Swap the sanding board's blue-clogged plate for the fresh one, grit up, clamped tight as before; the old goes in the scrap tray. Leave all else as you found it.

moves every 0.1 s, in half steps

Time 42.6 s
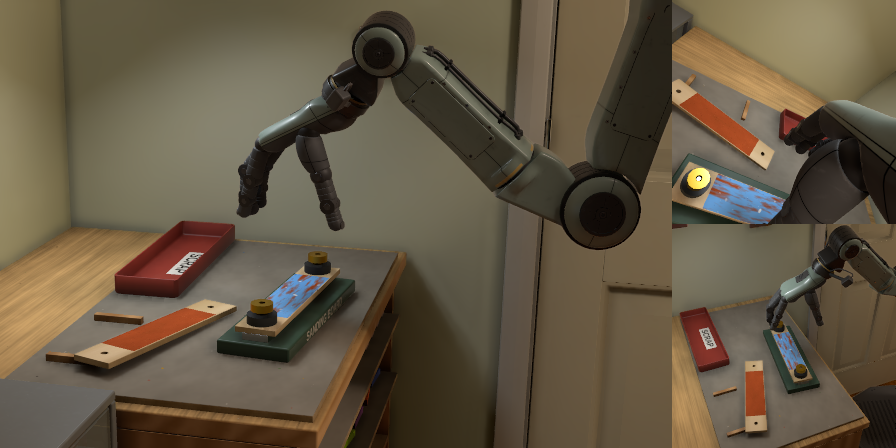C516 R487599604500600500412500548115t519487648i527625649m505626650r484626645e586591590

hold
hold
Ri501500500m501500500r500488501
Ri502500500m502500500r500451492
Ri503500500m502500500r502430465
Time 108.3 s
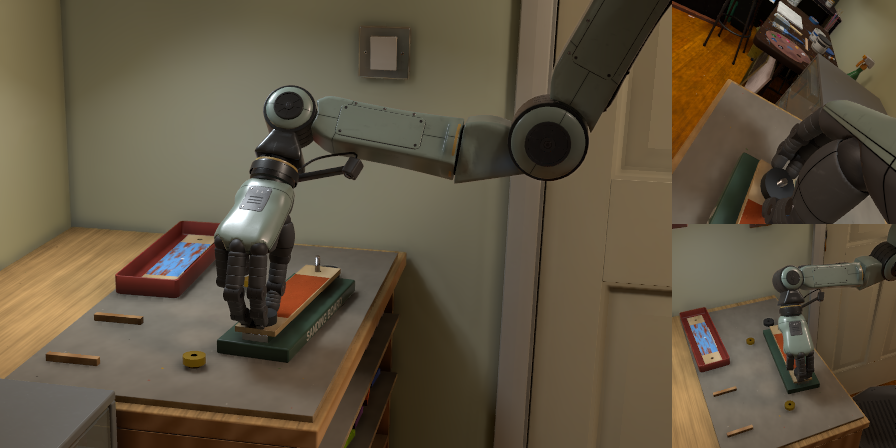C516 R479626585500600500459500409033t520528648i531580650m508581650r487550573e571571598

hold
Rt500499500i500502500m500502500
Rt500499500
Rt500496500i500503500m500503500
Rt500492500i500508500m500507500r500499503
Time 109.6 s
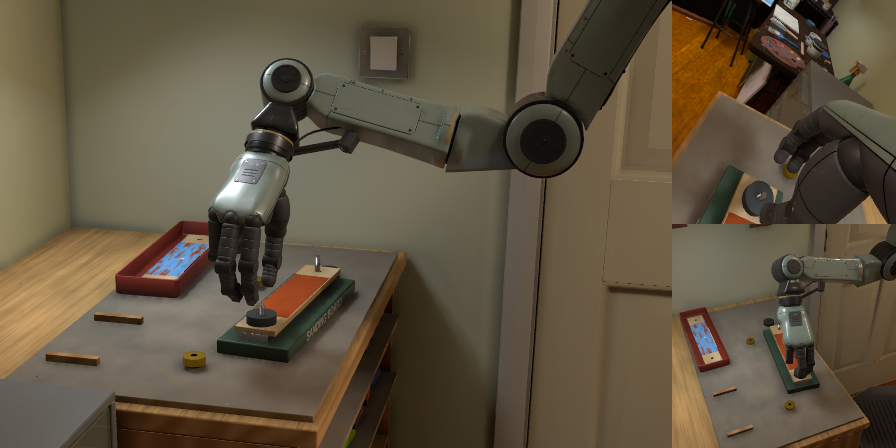C516 R476616583499600500459500409047t520523649i531589650m508589650r487549580e568569598

R439500457t500508499i499495499m500496499r500500498
R436516452t500502500i500499500m500499500r499500500
R441528456r500500501
R456538467i500501500r500500501
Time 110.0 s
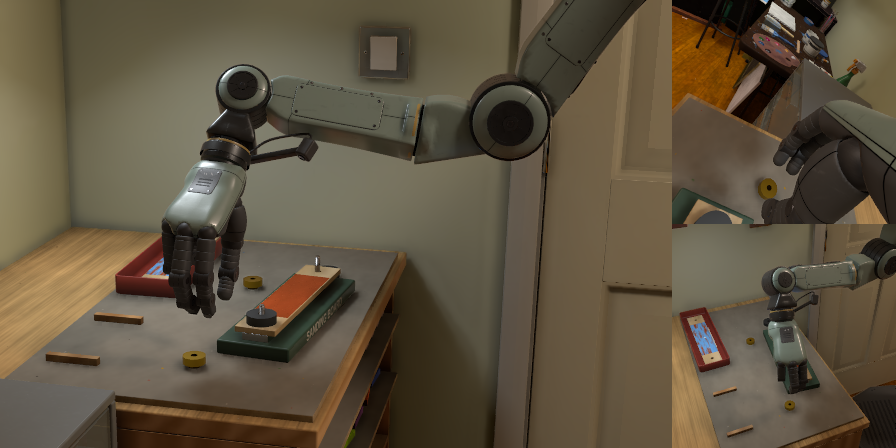C516 R462619573501600501459501409041t520527649i531586650m508587650r486549579e555563595

R472542480
R486540490
R495530496
R500518500
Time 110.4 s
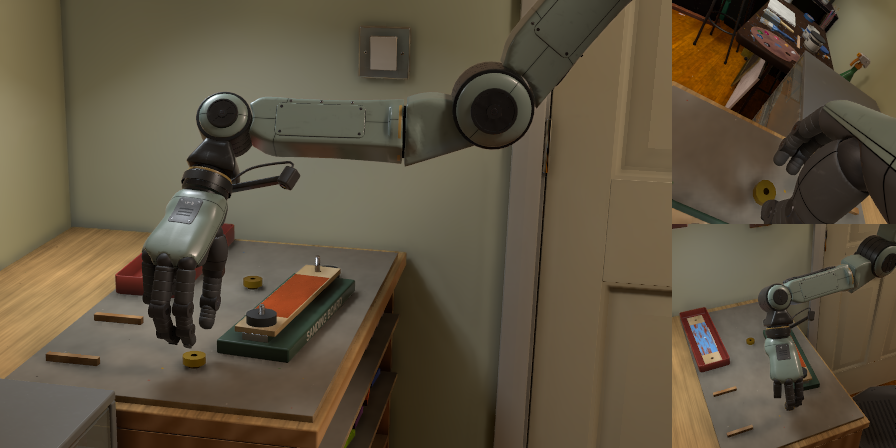C516 R458627570500600500459500409042t519526649i531587650m508587650r487549580e551560594

hold
hold
hold
R501514502
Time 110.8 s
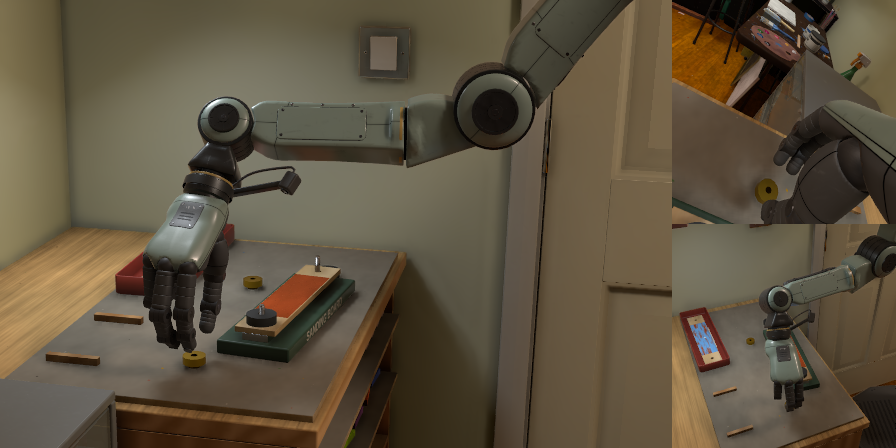C516 R458628570500600500459500409042t519526649i531587650m508587650r487549580e551560594

R501530502t500502500i500499500m500498500
R501534502
R500528500t500507499i500497500m500496499r500500498
R500518500t500502500m500497500r500499500
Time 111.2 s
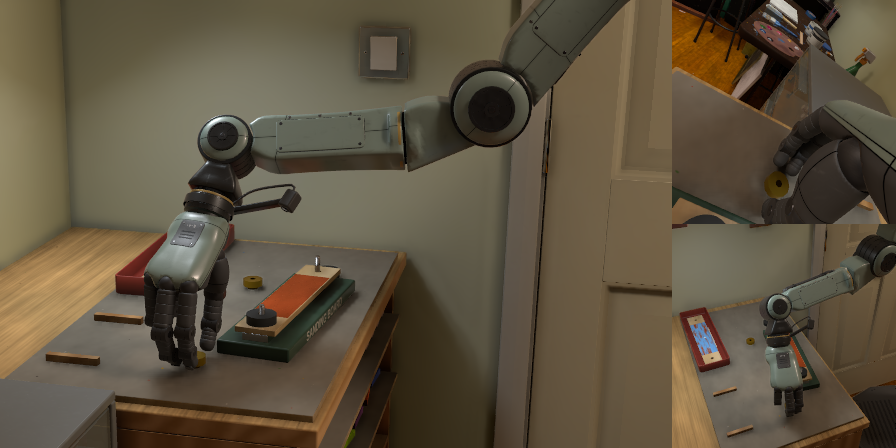C516 R459635571500600500459500409037t520529649i531585650m508585650r487549579e550559594

R500508500500500500500t500504500i500495500m500495500r500500501
R500502500i500495500m500495500r500500501
Rt500503500i500495500m500495500
Rt500504500i500495500m500496500
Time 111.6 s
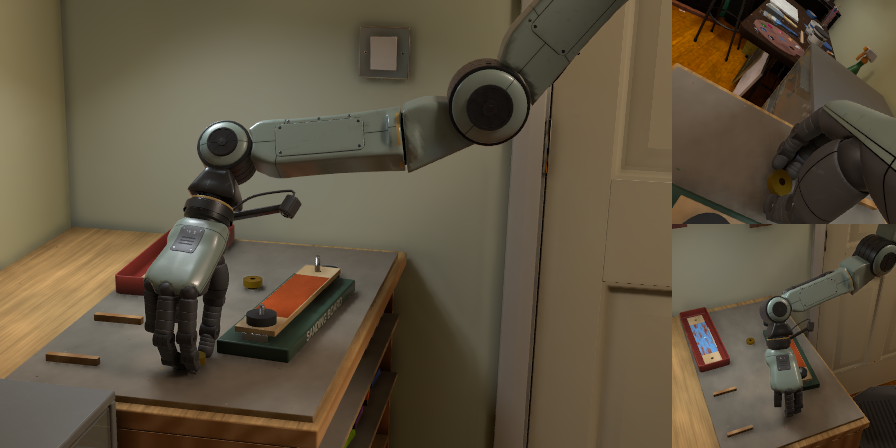C516 R459636571500600500459500409028t520533649i531579650m508579650r487548580e550559594

R500500500
Rt500503499m500498499
Rt501510498i499496499m499495498r500500497
Rt501517495i499493497m499492496r500500496
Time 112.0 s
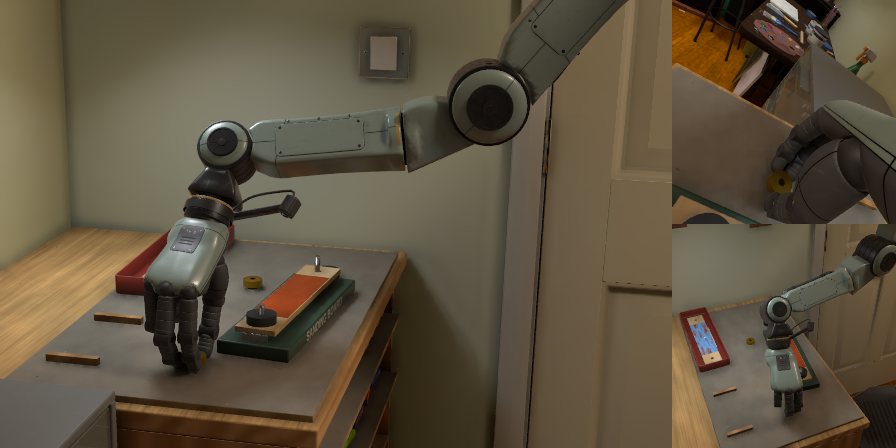C516 R459636571500600500459500409023t520535648i530577650m508577650r487548579e550559594

R500496500t501517495i499492497m499492497
R500488500t501517495i499491497m500491497r500500497
R503468501i499491498r500500497
R508448504r500500497
